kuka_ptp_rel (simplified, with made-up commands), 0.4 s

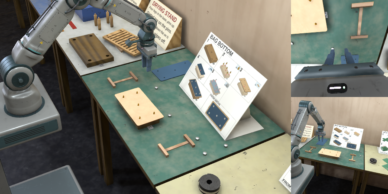R joints 0 41 -1 88 1 52 -1, 633 -6 112, -1 0 -100, 1 100 0, 32. Torso joints 508. Base. Camera -92 -1350 1090, 38 70 -60, 88 -47 0

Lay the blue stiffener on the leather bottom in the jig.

PTP_REL {A1 0.00, A2 -0.14, A3 0.00, A4 0.18, A5 0.00, A6 -0.08, A7 0.00}
SET_base({forward 80.3, left 0.1, turn_left 0.15})
